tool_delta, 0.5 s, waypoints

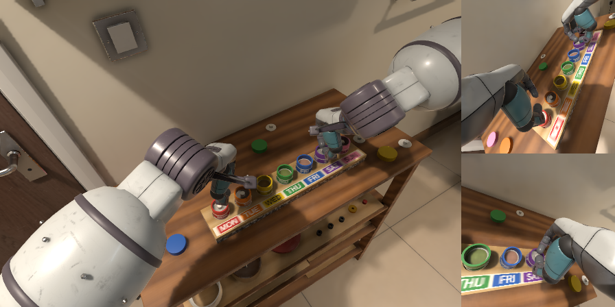R 196 549 504, 1 100 0, -3 0 100, 0, tips 24 43 134, 27 70 136, 9 55 83. L -65 509 368, 0 100 0, -15 0 -99, 7, tips 24 -38 133, 27 -78 136, 9 -54 93. Camera 609, -8 73 68, 99 11 0

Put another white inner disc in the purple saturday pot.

R500500499500500500503t500498500i499506500m500500501 L500500500t500500500i500500500m500500500
